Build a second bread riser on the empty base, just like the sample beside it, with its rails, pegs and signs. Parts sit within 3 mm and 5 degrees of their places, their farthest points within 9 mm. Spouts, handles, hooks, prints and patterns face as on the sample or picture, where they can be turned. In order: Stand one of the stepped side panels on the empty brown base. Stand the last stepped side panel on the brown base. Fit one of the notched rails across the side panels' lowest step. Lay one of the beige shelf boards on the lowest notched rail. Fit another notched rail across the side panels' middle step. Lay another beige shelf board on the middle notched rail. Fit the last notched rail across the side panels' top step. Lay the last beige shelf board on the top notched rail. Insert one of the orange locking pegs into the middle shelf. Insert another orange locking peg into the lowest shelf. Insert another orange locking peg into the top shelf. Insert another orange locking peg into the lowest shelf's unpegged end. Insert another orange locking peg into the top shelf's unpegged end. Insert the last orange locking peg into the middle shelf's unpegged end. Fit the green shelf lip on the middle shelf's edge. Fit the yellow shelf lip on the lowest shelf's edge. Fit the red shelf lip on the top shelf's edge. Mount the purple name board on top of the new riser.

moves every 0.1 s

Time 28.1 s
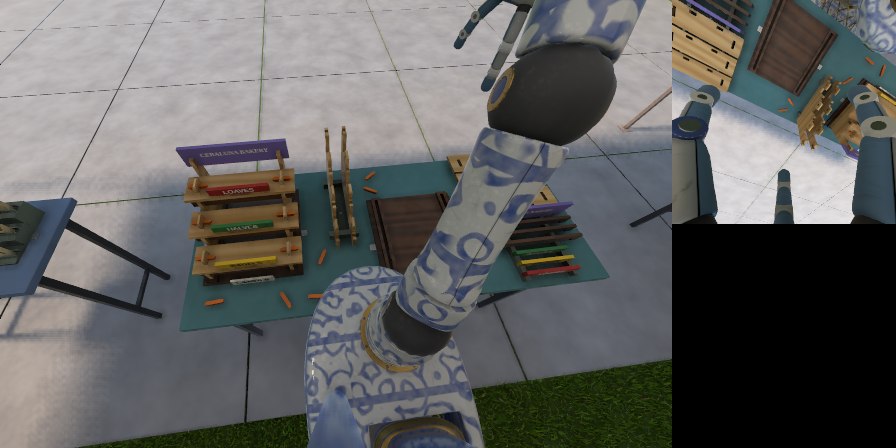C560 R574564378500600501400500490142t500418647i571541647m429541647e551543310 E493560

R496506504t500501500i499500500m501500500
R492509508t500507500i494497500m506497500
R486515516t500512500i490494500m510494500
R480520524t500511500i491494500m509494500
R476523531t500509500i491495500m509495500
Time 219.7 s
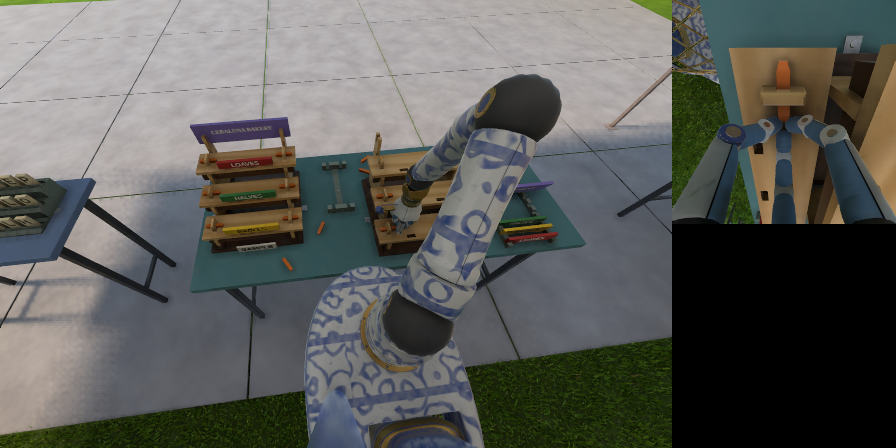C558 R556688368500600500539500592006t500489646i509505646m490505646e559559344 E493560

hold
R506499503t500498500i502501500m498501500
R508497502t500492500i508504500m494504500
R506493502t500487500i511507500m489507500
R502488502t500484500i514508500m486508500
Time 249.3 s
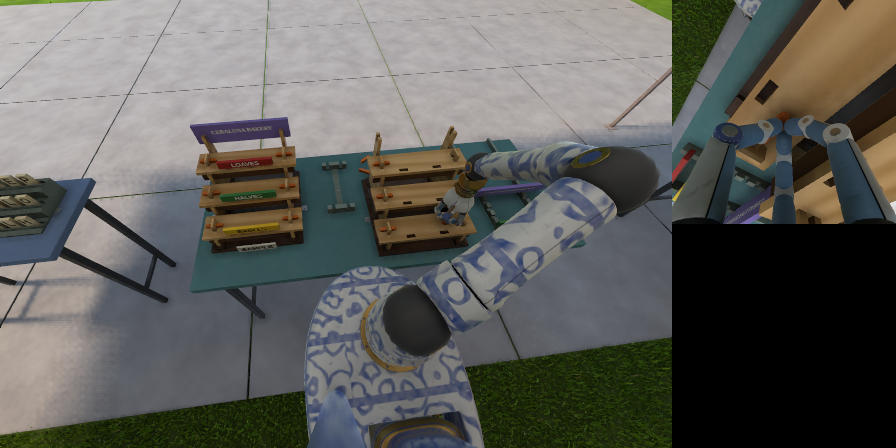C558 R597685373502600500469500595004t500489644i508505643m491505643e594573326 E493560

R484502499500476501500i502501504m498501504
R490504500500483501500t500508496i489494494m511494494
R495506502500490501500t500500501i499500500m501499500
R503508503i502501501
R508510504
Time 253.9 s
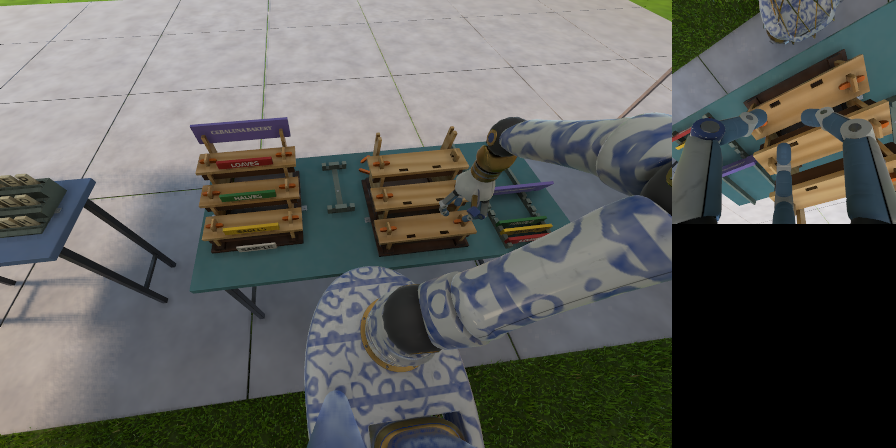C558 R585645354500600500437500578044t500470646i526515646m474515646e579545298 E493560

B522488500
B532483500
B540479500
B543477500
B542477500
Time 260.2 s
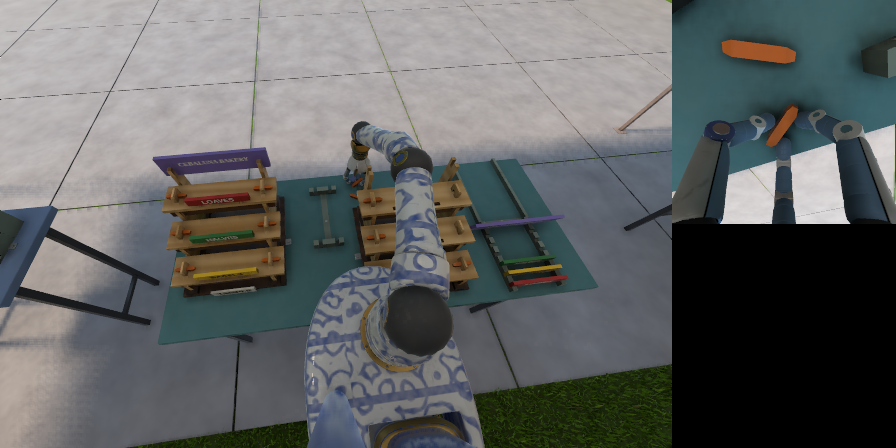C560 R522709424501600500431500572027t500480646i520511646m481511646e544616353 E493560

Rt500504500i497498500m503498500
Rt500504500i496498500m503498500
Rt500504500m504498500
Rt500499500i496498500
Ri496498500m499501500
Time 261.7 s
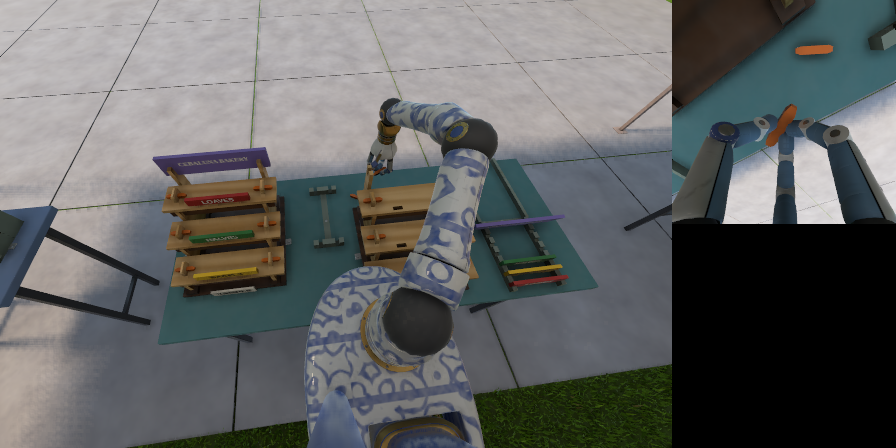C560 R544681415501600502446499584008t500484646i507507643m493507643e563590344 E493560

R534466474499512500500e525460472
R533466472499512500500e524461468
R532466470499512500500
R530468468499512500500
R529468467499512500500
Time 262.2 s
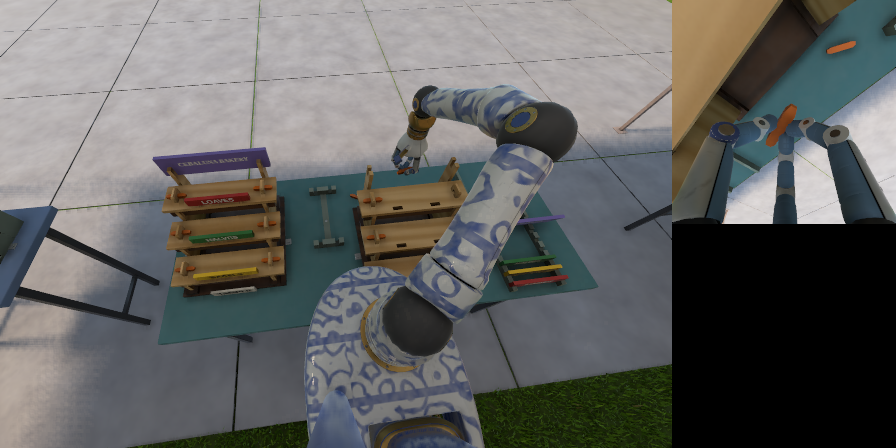C560 R561663399501600502466499594008t500484646i507507643m493507643e575570328 E493560

R530471465499511501500
R531475463499511501500
R532481461499510500500e507472459
R532489461499509500500
R532500467499507500500
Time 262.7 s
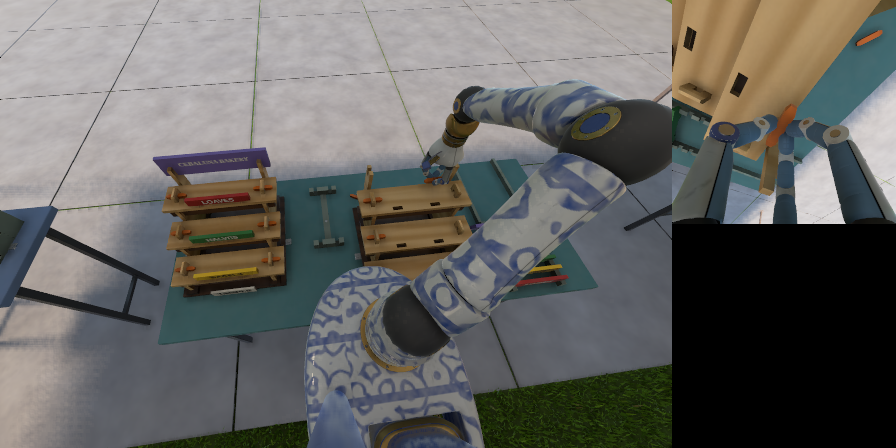C560 R578652378501600501484499599008t500484646i507507643m493507643e579556307 E493560

R528510476499505500500
R518516487
R509516495499501500500
R503514499
R500512500
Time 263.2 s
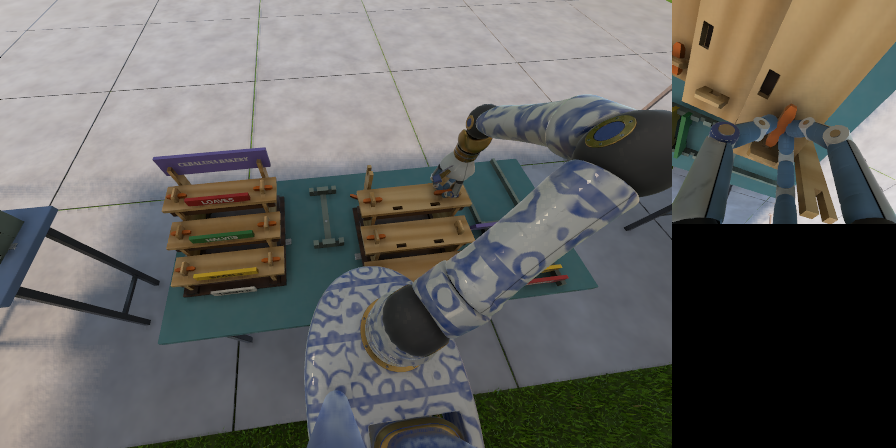C560 R585659373501600500488500599008t500484646i507507643m493507643e583556304 E493560

R500507500
hold
hold
Rt500505498i498497499m502497499
Rt500501500i499500500m501500500
Rt500499500i501500500m499500500
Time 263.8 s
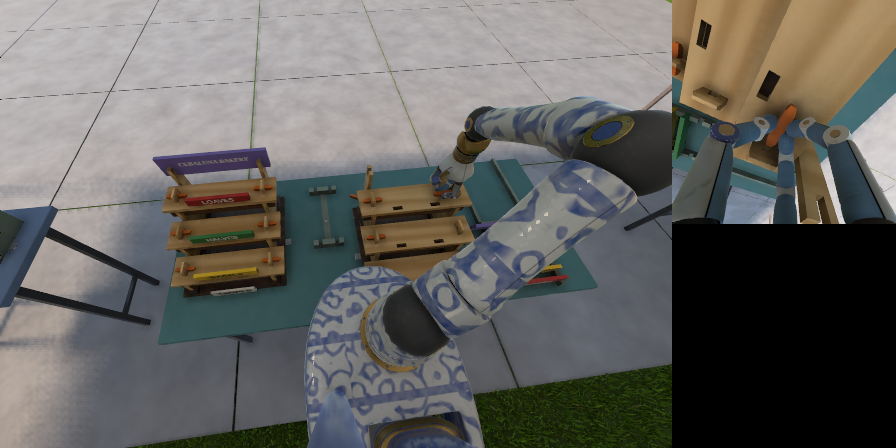C560 R585660373501600500488500599009t500483647i507508644m493508644e583557304 E493560

Rt500498500i502500500m498500500
Rt500498500i502501500m498501500
Rt500497500i503501500m497501500
Rt500496500i503502500m497502500
Rt500496500m498501500
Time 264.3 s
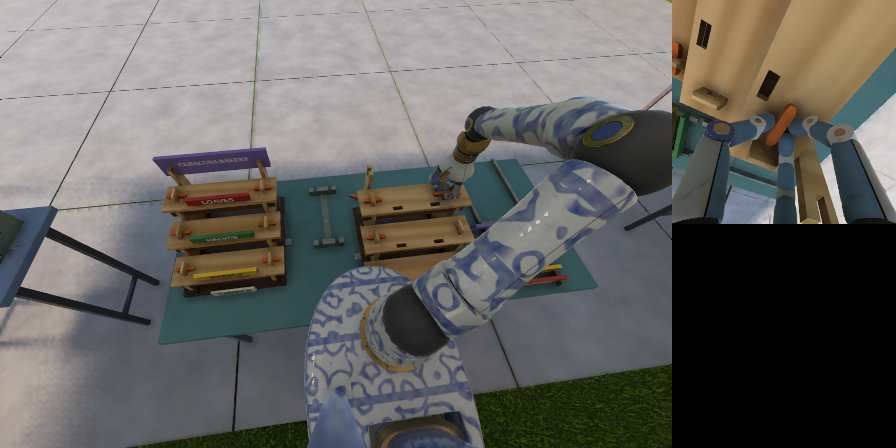C560 R585660373501600500488500599015t500480646i510509643m490509644e583557304 E493560

Ri501501500
Rt500498500
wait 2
Rt500501500
hold
R500500500
R500497500
R499494500t500501500i504500501m496501501
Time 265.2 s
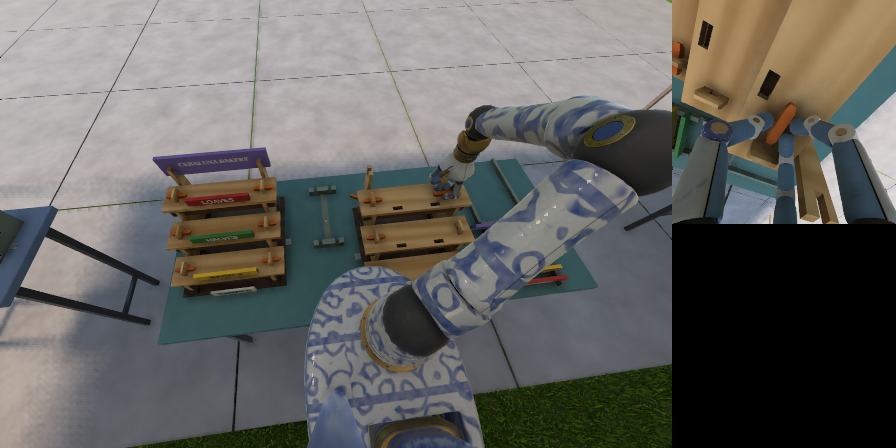C560 R585659373501600500488500599018t500478646i511510644m489510644e583556304 E493560

R499493500i506501502m494501502
R499495500i506501502m494501502
R499498500i505501502m495501502
Rt500499500
hold
hold
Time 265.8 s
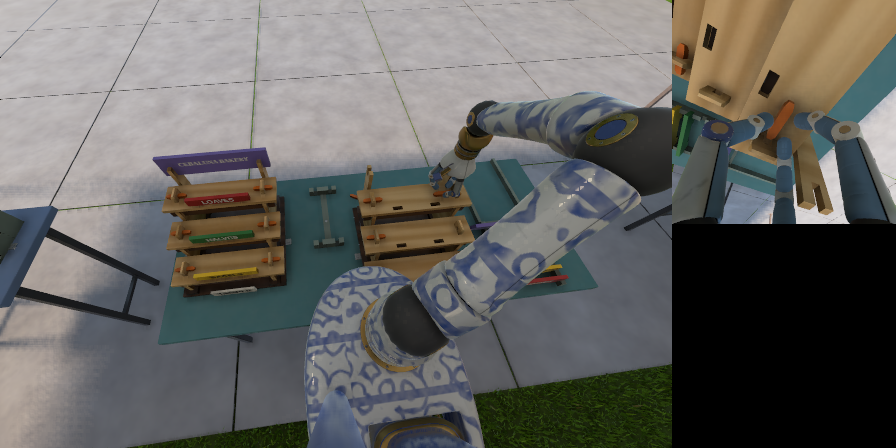C560 R584657373501600500488500599027t500478646i518511646m482511646e582555303 E493560

hold
hold
R500502500
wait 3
R497501499500496500500t500505500i496497500m504497500
R493501498500491500500t500511500i491495500m509494500e500497493
R486501497500483500500t500503499i495497498m505497498
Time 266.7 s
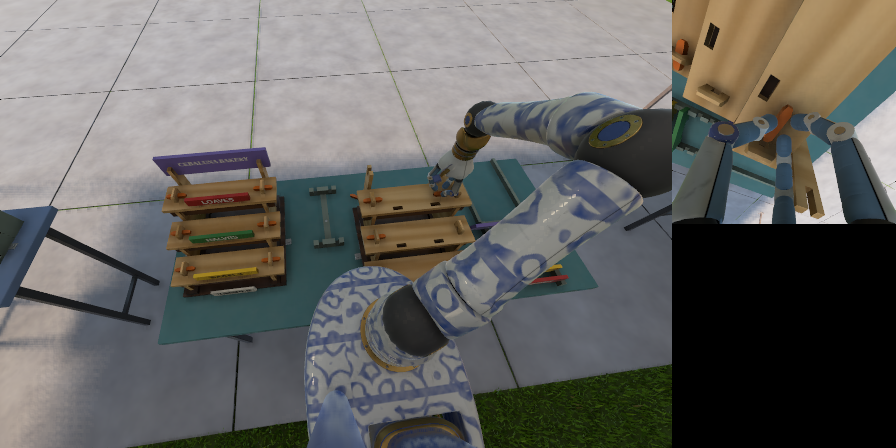C560 R582656372501600500478500598015t500485646i513508647m487508647e582555303 E493560

R482502496500476500500t500513494i483490490m517490490
R480501496500474500500t500503500i498498500m503498500
R482501495500476501500t500505498i494497497m506496497
R488503497500483501500t500507497i491495495m509495495
R494506498500491500500t500499502i502502503m498502503
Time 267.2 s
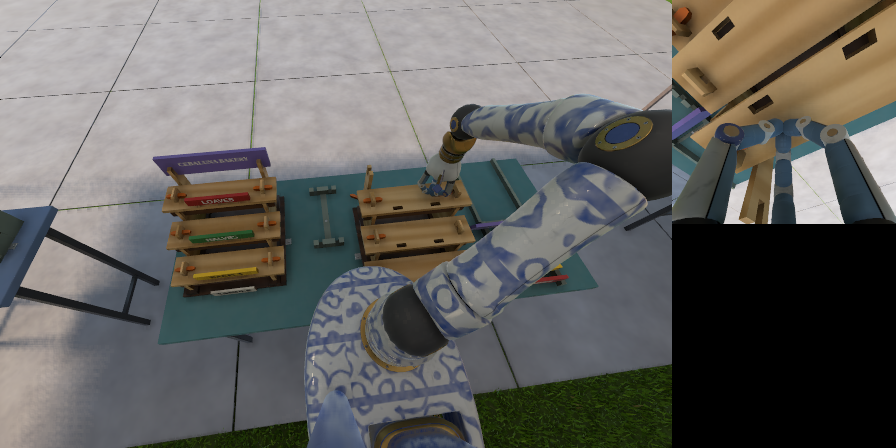C560 R573657370500600500442500581000t500491644i506503643m494503643e582555302 E493560

R499509500500496500500t500498501i501501501m499501501
R504511501t500497502i503503503m497503503
R508508502t500502499i497499498m503498498
R511503502t500511495i487493492m514492492
R512501502t500500501i500499500m501500500
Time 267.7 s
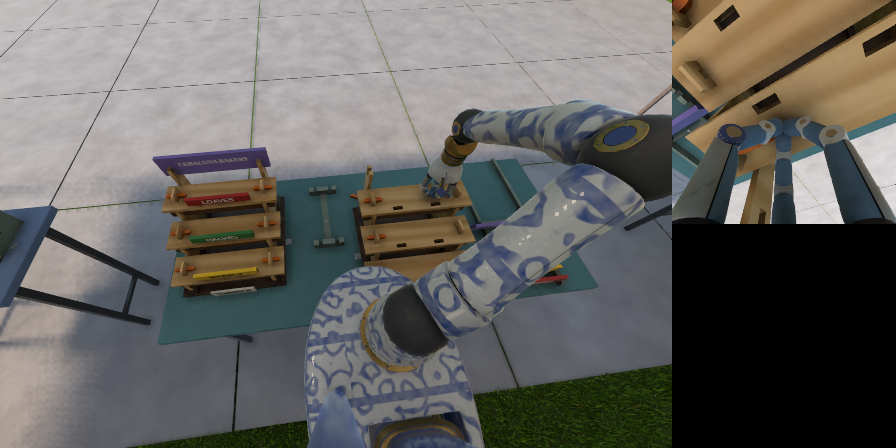C560 R577660371500600500440500580000t500492644i506503644m494503644e584557303 E493560

R513501502t500502499i496498498m505498498
R514501502t500498502i503502503m497503502e506502495
R515501503t500501500i499500500m501500500
R514502502t500505498i495497497m506497497
R511502501t500505498i494497497m505497497
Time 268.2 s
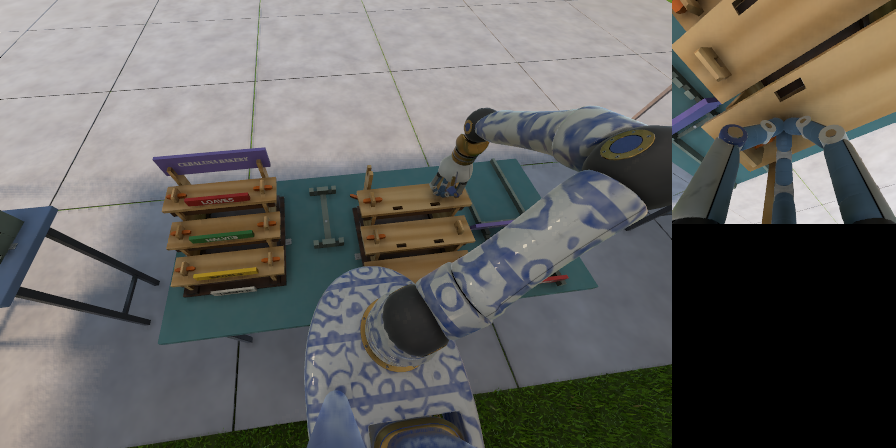C560 R584660372500600500440500580000t500492645i507504645m494504645e588560302 E493560

R506501501t500502499i497498499m503498499
Rt500501500i498499500m501499500
R500501500t500499500i499500500m500500499
Rt500497501i502502501m497502501
Rt500496501i504503501m496502501
R497500499t500491501i508505501m492505501
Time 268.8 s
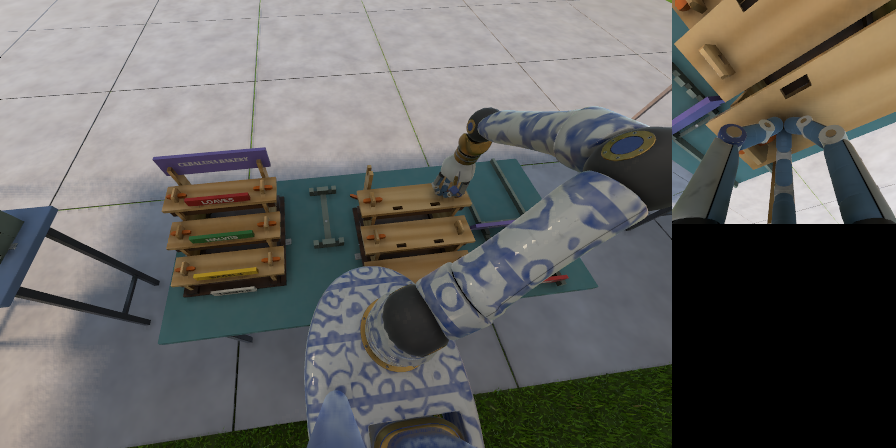C560 R585660372500600500440500580005t500489646i509505646m491505646e588560302 E493560

R494498497t500484500i512507500m488507500
R495493498t500482500i515508500m485509500
R496490502500501500500t500488500
R490487510500503500500t500495500i507504500
R482485519500506500500
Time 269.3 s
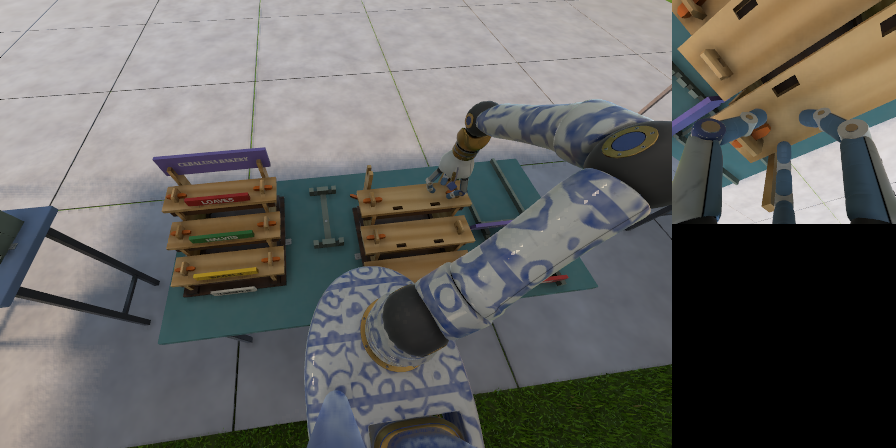C560 R583656372500600500441500581041t500470647i524514646m476514646e585557302 E493560

R474492529499510500500
R469501536499513499500
R468509539500515499500e483511534
R468514538500516499500e483515534
R468519536500518498500e480516535
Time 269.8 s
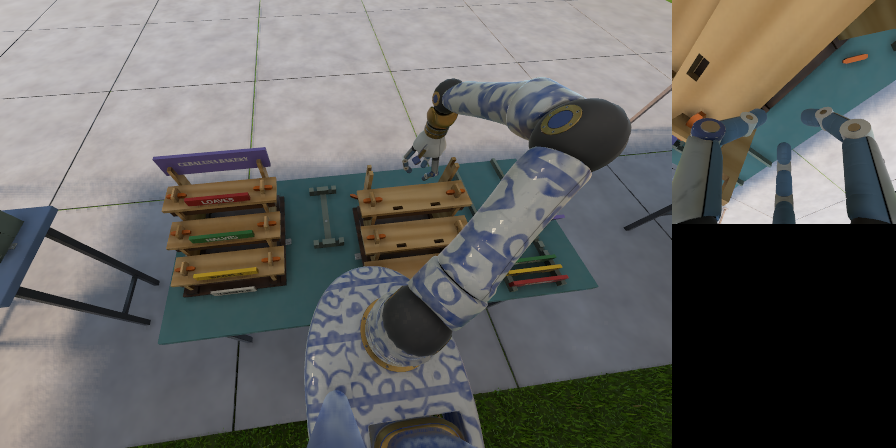C560 R567655390501600499460501592044t500470647i526515646m474515646e577563319 E493560

R467524534501519498500
R467529530501520498500
R468533526501521498500
R467536521501521498500
R466538515501520498500
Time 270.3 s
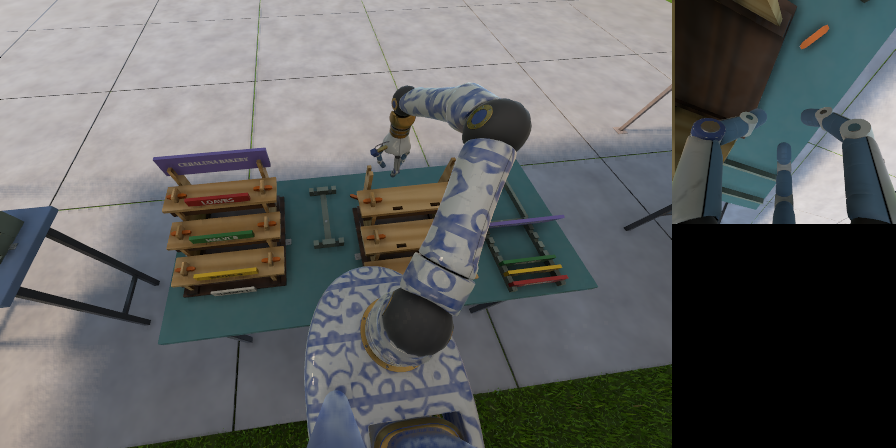C560 R548671407505600498501502600044t500470647i526515646m474515646e564576338 E493560

R466539509502519498500
R466540505502518498500e477516515
R465540500501516499500
R466540496501515499500
R471535492501512499500
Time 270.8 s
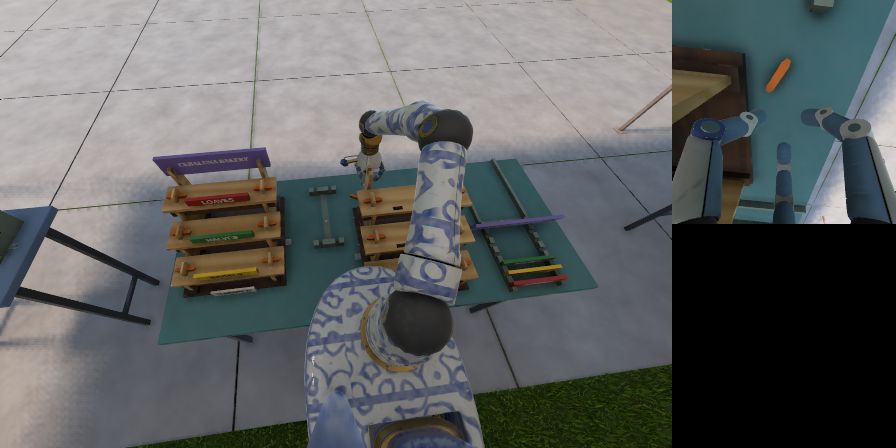C560 R529692409507600497533500594044t500470647i526515646m474515646e550588348 E493560

R476530491501508499500
R483522493501505499500
R490514495501503500500
R495507498
R499502499
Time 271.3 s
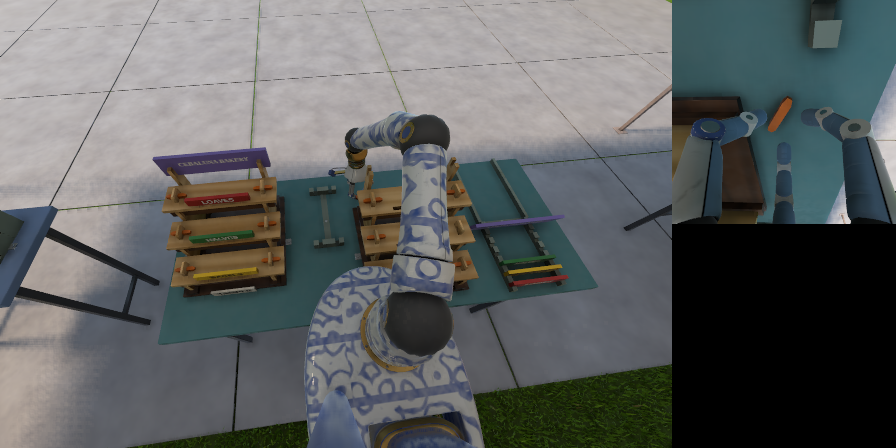C560 R521702406508600498542499591044t500470647i526515646m474515646e543592350 E493560

hold
hold
R500506500499498500500t500503500i498499500m502499500
R500511500499497500500t500505500i496498500m504498500
R500514500t500505500m504498500
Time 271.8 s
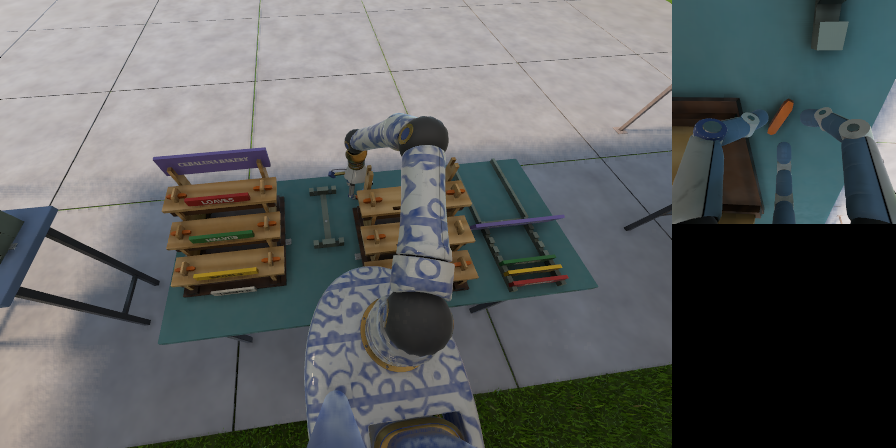C560 R521704406508600497540499592042t500471647i525514646m475515646e543594351 E493560

R500515500500499500500t500505500i496498500m504498500
R500513500t500505500i496498500m504497500
R500509500t500505500i496498500m504497500
Rt500505500i496498500m504497500
R500502500t500505500i496498500m504498500
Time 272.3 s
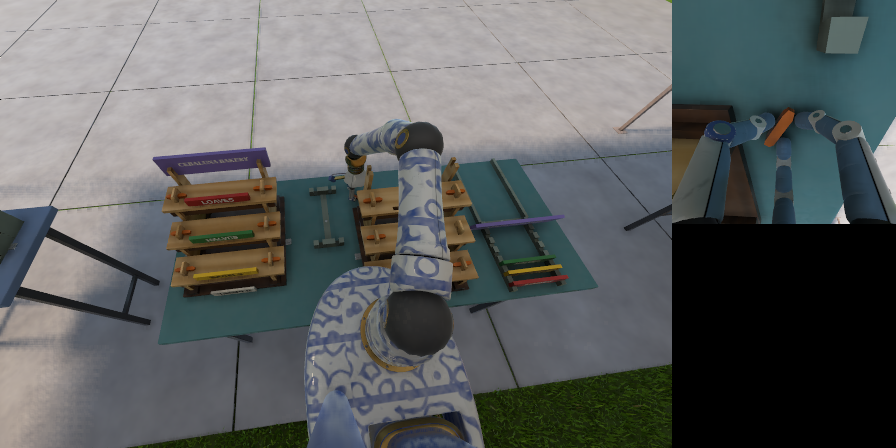C560 R521709406508600497539500592026t500480647i519511646m482510647e542597352 E493560

Rt500505500i496498500m504498500
Rt500505500i496498500m504498500
Rt500501500i499499500m504497500
Rt500503499i498498499m502498499
Rt500507496i494495496m506496496
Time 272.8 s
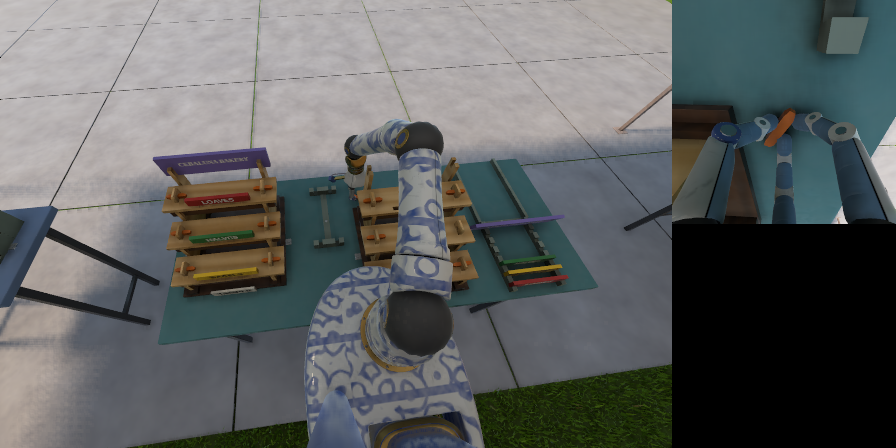C560 R521709406508600497539499592018t500484647i516510647m486509647e542597352 E493560

Rt500510495i489493494m510493494
R500500501t500511495i490493495
R500495501i495494497m505493496e505490497
R502487501t500510495i500494499m501493498
R507475503500499500500i502493499m500492498
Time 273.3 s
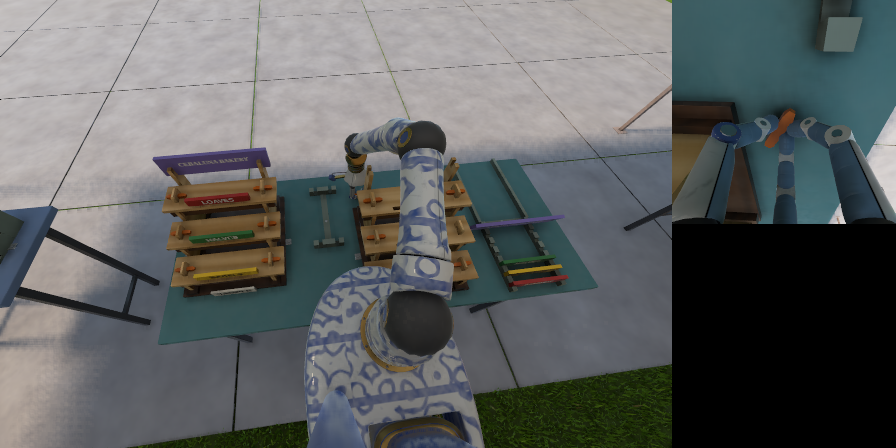C560 R521708406508600497539499592009t500485647i507508643m493508644e544596351 E493560

R512465504500497500500
R520458504500496500500
R526454504500495500500i496495497m504494497
R528454501499494500500e522468481
R530455496499494500500
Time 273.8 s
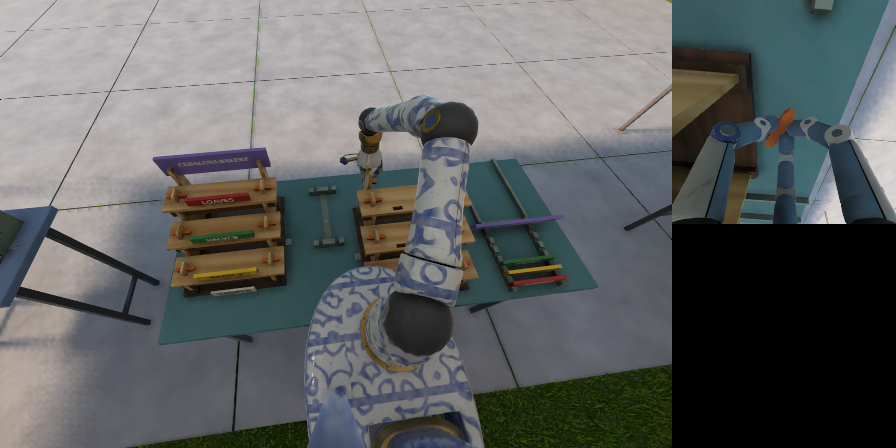C560 R532683408508600498531499595009t500485647i508508643m493508643e552581344 E493560

R531457490500494500500
R530458484500493500500
R530461477499492500500
R530466471499492500500
R530472466499492500500e517466460
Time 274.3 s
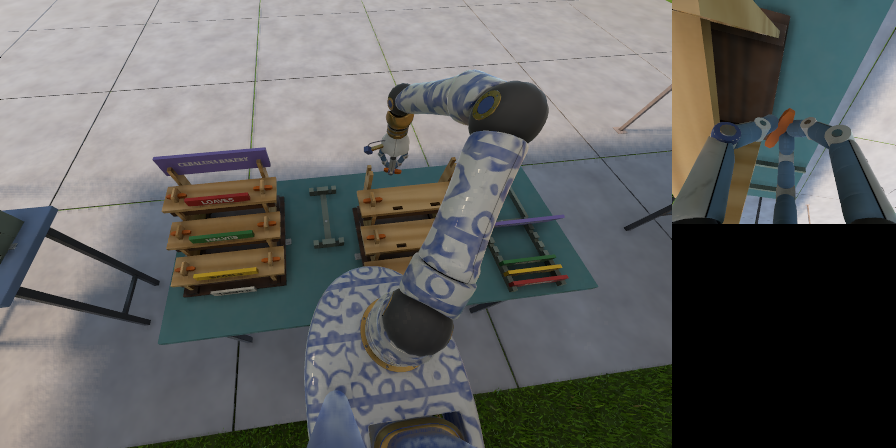C560 R549661398508600500518499598009t500485647i507508643m493508643e562563329 E493560

R531477461499492500500e516468457
R531484458499493500500e512471457
R531490455499493500500
R530495454499492500500
R531499454499492500500
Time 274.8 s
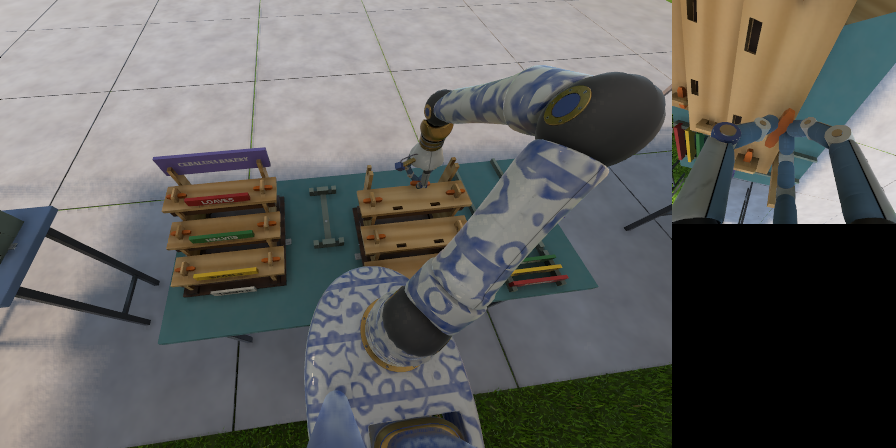C560 R564652377508600501505499600008t500485646i507508643m493508643e569548306 E493560

R530505455499493500500
R530511456499494500500
R530520459499495500500e505493473
R528529466499495500500e511500482
R522535477499496500500e514506494
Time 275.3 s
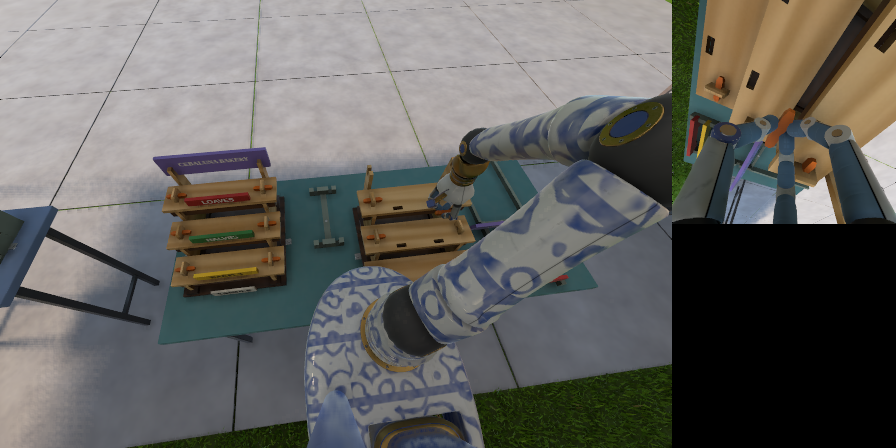C560 R580658354508600501492499600008t500485646i507508643m493508643e573544292 E493560

R515537487500497499500e514509504
R508529496500498499500
R503521499
R500516500
R500512500
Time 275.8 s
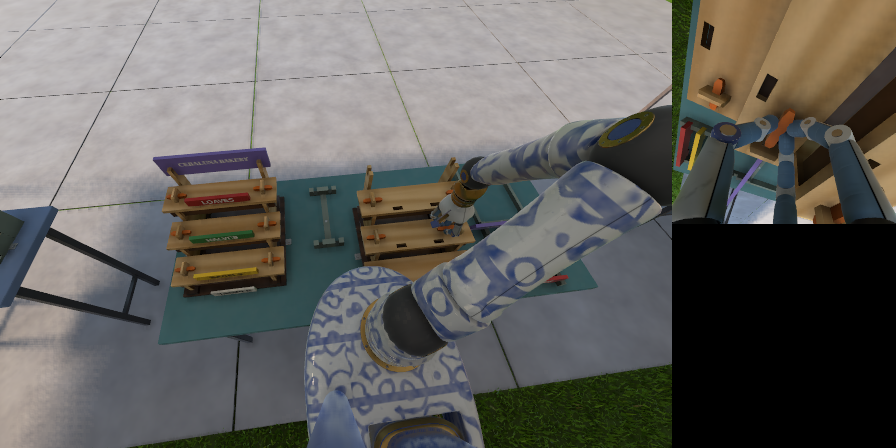C560 R586673348508600501488500599008t500485646i507508643m493508643e579550297 E493560

R500507501
Ri498494498
hold
hold
Rt500505498i499497499m502497499
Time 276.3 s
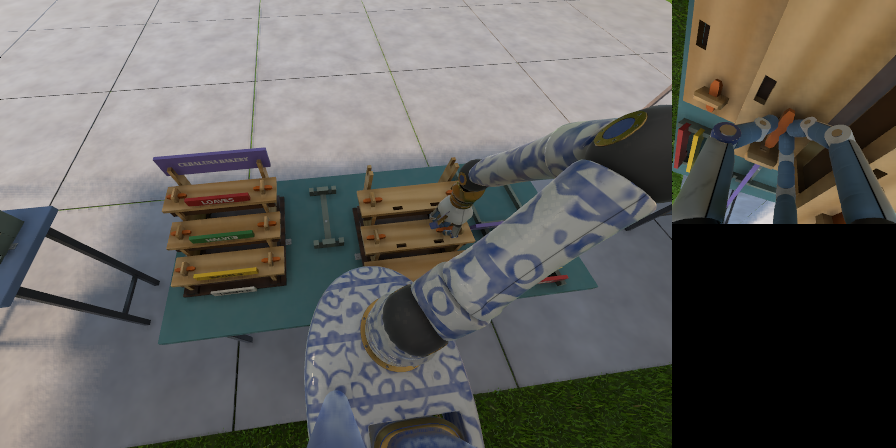C560 R586675348509600501488500599008t500485647i508508643m493508643e580551298 E493560

Rt500501500i499500500m500499500
Rt500499500i501500500m499500500
Rt500499500i502501500m498501500
Rt500498499i503501500m498501500
Rt500498499i503501500m497501500
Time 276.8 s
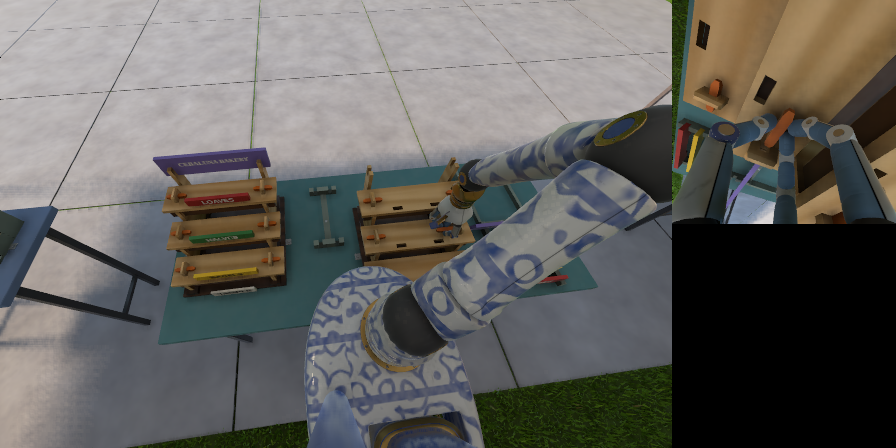C560 R586675348509600501488500599013t500482647i509509643m491509644e579551298 E493560

Rt500497499i503502500m497502500
Rt500497500i504501501m495502501
Ri505501502m494501502
Ri506500502m494501502
Ri505500502
